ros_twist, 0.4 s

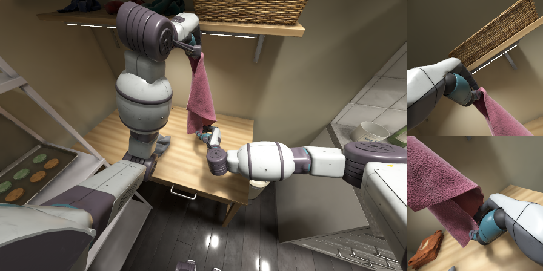R 651 139 969, 49 78 -38, 84 -54 -2, 16, tips 22 40 153, 30 75 154, 6 78 154. L 688 161 1345, 64 -4 -76, -76 6 -64, 0, tips 26 -51 151, 28 -73 155, 6 -69 153. Base. Head 12 48. Camera 151 16 1508, 65 14 -74, 21 -98 0

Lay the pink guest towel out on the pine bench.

right_twist: {linear: {x: 0.000, y: 0.000, z: 0.000}, angular: {x: 0.00, y: 0.00, z: 0.00}}
right_gripper: {position: 0.013}
right_thumb: {thumb_x: 0.000, thumb_y: 0.009, thumb_z: 0.000}
right_index: {index_x: 0.000, index_y: -0.008, index_z: -0.001}
right_middle: {middle_x: 0.000, middle_y: -0.004, middle_z: 0.000}
left_twist: {linear: {x: 0.000, y: 0.000, z: 0.000}, angular: {x: 0.00, y: 0.00, z: 0.00}}
left_gripper: {position: 0.000}
left_thumb: {thumb_x: 0.000, thumb_y: 0.000, thumb_z: 0.000}
left_index: {index_x: 0.000, index_y: 0.000, index_z: 0.000}
left_middle: {middle_x: 0.000, middle_y: 0.000, middle_z: 0.000}
cmd_vel: {linear: {x: 0.000, y: 0.000}, angular: {z: 0.000}}
head: {pan: 0.00, tilt: 0.00}
